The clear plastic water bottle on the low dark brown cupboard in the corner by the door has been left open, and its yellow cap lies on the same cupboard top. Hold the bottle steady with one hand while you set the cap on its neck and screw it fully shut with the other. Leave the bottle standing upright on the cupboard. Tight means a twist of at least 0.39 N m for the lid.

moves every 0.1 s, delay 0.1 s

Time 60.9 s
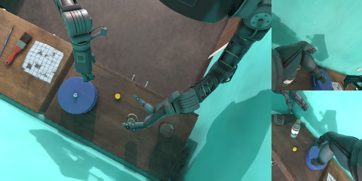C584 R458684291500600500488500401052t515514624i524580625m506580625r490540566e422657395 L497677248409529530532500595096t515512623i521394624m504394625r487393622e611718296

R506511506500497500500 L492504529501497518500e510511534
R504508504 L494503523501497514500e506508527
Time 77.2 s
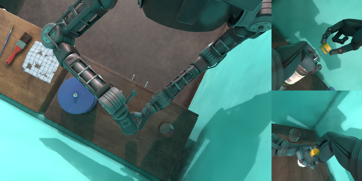C584 R498702233500600500542500409023t514527623i523565625m505565625r490543556e426673320 L488721232400500495495507600008t517473623i521448624m504452622r488445620e603724318

R500504502500501500500t503528490i498484494m501486494 Li499511496m500502499
R500503502501508500500t504531489i498482494m501485494
R500502502501517500500t504532488m500484493
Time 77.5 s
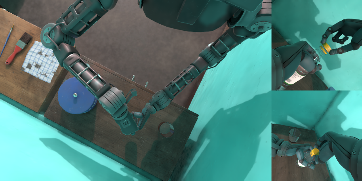C584 R498702233500600499542499409023t514527623i524565625m505565625r490543556e425673320 L488721232400500495495507600008t517473623i521448624m504452622r488445620e603724318

R501502502501528501500
R501503502501537501500
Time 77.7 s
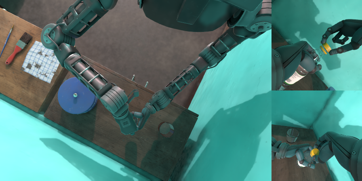C584 R498702233500600500531499405023t513527624i525564625m507565625r490543556e426674319 L488721232400500495495507600008t516473623i520448625m504453622r488445620e603724318

R500502501501543500500
R500502501501546500500t507532487
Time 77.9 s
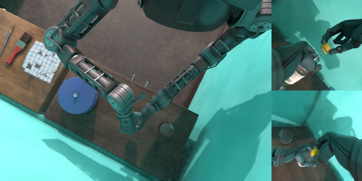C584 R498702233500600500506500400022t512527624i525564625m506565625r490543556e428675316 L488721232400500495495507600008t516473623i520448625m504453622r488445620e603724318

R500502501501547501500 Lt495478493m500502498
R500502501501547501500
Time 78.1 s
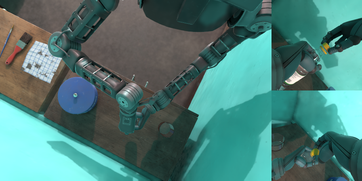C584 R498702233501600500482500402022t512527624i525564625m506565625r490543556e433677311 L488721232400500495495507600008t516473623i520448625m504453622r488445620e603724318

R501502501501546500500
R502502502501546500500
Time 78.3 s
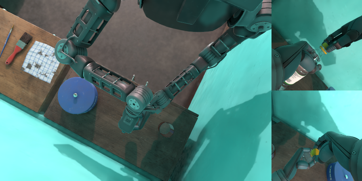C584 R498702233501600500443500418022t513527624i525564625m506564625r490543556e439678305 L488721232400500495495507600007t516473623i520448625m504453620r488445620e603724318

R502502502502547501500
R497502502502549501500t509532487 Lt501477493i499514494m500498501r500500501
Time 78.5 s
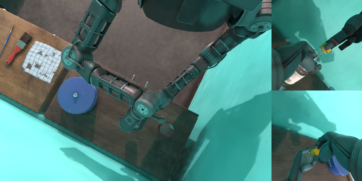C584 R499702233501600499420501439022t512527623i525564625m506565625r490543556e444673299 L489721232400500495495507600007t516473623i520448625m504454620r488445620e603724318

R499501502501549500500
R501501502501547500500
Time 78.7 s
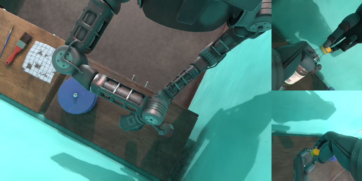C584 R498702233500600499404500471022t513527624i525564625m506565625r490543556e446655291 L488721232400500495495507600007t516473622i520448624m504453620r488445620e603724318

R500501501501547500500 Li501512495m500501500r500503499
R500501501501547500500 L501510503t500478494m500500501r500504498
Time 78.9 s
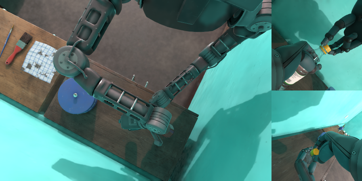C584 R498702233500600499400500504022t515527624i525564625m506564625r490543556e452646287 L488721232400500495495507600007t517472622i519448624m504452621r488444621e603724318

R500501502501547500500
R500501501501547500500
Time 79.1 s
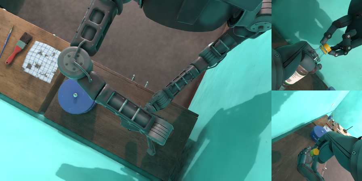C584 R498702233500600499407500537022t515527624i525564625m506564625r490543556e457641284 L488721232400500495495507600006t518472622i522449624m504452622r488444621e603724318

R500501501501547499500 Lt497478494i497511496m500502499r501502499
R500501501500547499500
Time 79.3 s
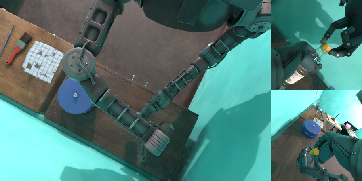C584 R498702233499600500425500566022t515527624i525564625m506564625r490543556e460640283 L488722232400500495495507600007t519472622i523449623m504451622r487445620e603724318

R500501501500546500500 L501510503
R500502501501546500500t506533487i496482493m500486494
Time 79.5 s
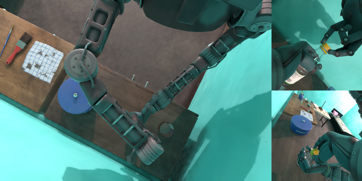C584 R498702233500600499451501587022t515527624i525564625m506564625r490543556e461641282 L488721232400500495495507600007t518472623i521448624m504452622r488445620e603724318

R500502501501547499500
R499502501500547499500 Lt500477493i500514494m501500500r500501500
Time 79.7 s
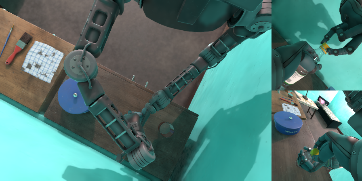C584 R498702233499600500482500598022t515527624i524564625m506564625r490543556e459644283 L488721232400500495495507600007t518472623i520447624m504452622r488445620e603724318

R499502501500547500500 L501510503
R500502501501547500500
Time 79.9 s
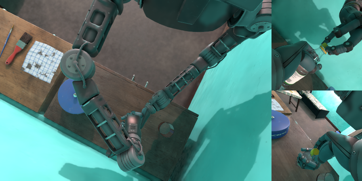C584 R498702233500600500516500599023t515527624i524564625m507565625r490543556e455645285 L488721232400500495495507600007t518472623i521448624m504452622r488445620e603724318

R500502501501547499500 Li497511496m500501500
R499502501500546499500
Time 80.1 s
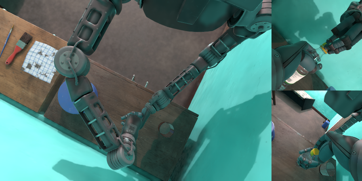C584 R498702233499600500548500588023t515527624i524564625m507565625r490543556e450647288 L488722232400500495495507600006t520472622i523449623m505451622r488444621e603724318

R499501501500546500500 L501510502
R499501501500547500500 Lt498478494i498514495m500501499r500502499
